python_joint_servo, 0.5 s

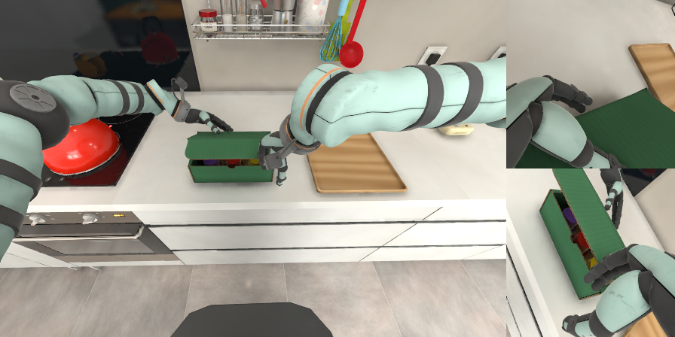R joints 102 59 -72 130 105 -89 100, 394 -51 1061, -13 -2 -99, 90 42 -13, 42, tips 13 12 104, 17 67 105, 3 67 105. L joints 105 38 -130 50 1 71 164, 610 72 1004, -54 -78 -32, -77 31 55, 78, tips 13 6 105, 17 -85 105, 4 -84 105. Torso joints 242. Base. Head -2 42. Camera 143 -3 1364, 65 -2 -76, -3 -100 0
right.servo_j([1.787, 1.022, -1.254, 2.262, 1.835, -1.562, 1.737])
right.gripper.move(0.042)
right.move_thumb(0.013, 0.012, 0.104)
right.move_index(0.017, 0.067, 0.105)
right.move_middle(0.003, 0.067, 0.105)
left.servo_j([1.831, 0.658, -2.265, 0.873, 0.024, 1.243, 2.860])
left.gripper.move(0.078)
left.move_thumb(0.013, 0.006, 0.105)
left.move_index(0.017, -0.085, 0.105)
left.move_middle(0.004, -0.084, 0.105)
torso.move(0.242)
base.move(0.000, 0.000, 0.000)
head.move(-0.030, 0.728)

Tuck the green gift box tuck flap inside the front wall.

right.servo_j([1.895, 0.710, -1.346, 2.154, 1.685, -1.618, 2.001])
right.move_thumb(0.013, 0.012, 0.105)
right.move_middle(0.003, 0.066, 0.105)
left.servo_j([1.831, 0.660, -2.264, 0.879, 0.026, 1.231, 2.858])
left.gripper.move(0.074)
left.move_thumb(0.008, 0.003, 0.105)
